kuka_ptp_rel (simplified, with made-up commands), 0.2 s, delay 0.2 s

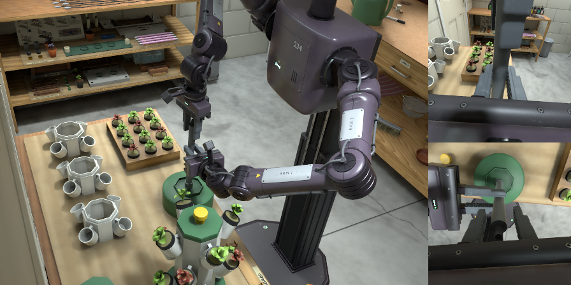R joints 135 2 -132 104 -42 35 0, 441 -4 312, 0 0 -100, 18 -98 0, 41. L joints 69 52 -107 101 2 38 -124, 441 -1 246, -2 -98 -17, -100 2 0, 20. Torso joints 844. Base. Camera 926 983 1138, -39 -68 -62, -89 44 8

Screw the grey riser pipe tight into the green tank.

R: PTP_REL {A1 0.11, A2 0.11, A3 0.11, A4 0.23, A5 -0.04, A6 -0.05, A7 0.09}
R: GRIP(0.8)
L: PTP_REL {A1 0.01, A2 0.01, A3 -0.01, A4 0.07, A5 -0.01, A6 -0.07, A7 -0.02}
L: GRIP(1.3)
